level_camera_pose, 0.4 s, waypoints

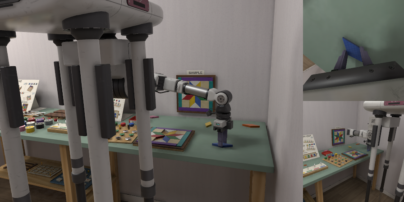R 328 458 1102, -1 100 -1, 64 1 77, 37. Base. Camera 479, -1 21 98, 100 4 0
R582614526499600499564501577037 B500500500

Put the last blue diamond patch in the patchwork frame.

R578602528499600500576501564033
